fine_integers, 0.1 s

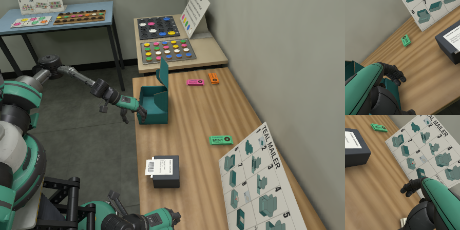R 477 -259 944, 3 0 -100, 96 27 3, 82, tips 15 -1 124, 24 95 125, 6 95 125, -10 40 66, -21 39 59. L 458 227 958, 6 1 -100, -99 13 -6, 58, tips 15 -10 124, 24 -83 125, 7 -83 126, -10 -40 67, -21 -39 60. Base. Camera 472 -528 1706, 15 70 -70, 97 -24 -3
47744,-25864,94351,18829,24876,319,8160,1514,-145,12439,2360,9518,12536,649,9512,12535,-964,4020,6606,-2126,3856,5938,45821,22729,95792,-20375,23264,-547,5790,1515,-1025,12400,2414,-8295,12505,677,-8336,12572,-971,-4034,6651,-2101,-3942,5971,0,0,0

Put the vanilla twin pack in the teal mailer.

50350,-29962,92508,16712,26428,213,8757,1524,-436,12431,2353,9792,12518,646,9821,12520,-966,4025,6586,-2108,3855,5940,45841,22701,95790,-20374,23263,-538,5761,1577,-997,12457,2330,-8263,12509,680,-8351,12575,-972,-4034,6649,-2078,-3944,5985,-6,4,1
